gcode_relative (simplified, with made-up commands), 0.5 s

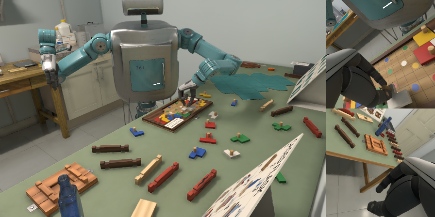R 380 -441 975, 0 0 -100, 100 0 0, 12, tips 15 28 125, 15 65 126, 7 43 74. L 424 151 839, -1 0 -100, 60 80 0, 1, tips 15 -34 124, 16 -58 125, 7 -44 69. Base. Camera 1410 -153 1310, -89 17 -43, 20 98 -3

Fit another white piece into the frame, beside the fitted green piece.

T1 G91 G1 X0.0 Y0.0 Z0.0 A0.0 B0.0 C0.0 S11.9
T2 G91 G1 X-0.2 Y0.1 Z-12.9 A0.4 B0.2 C-0.6 S0.0
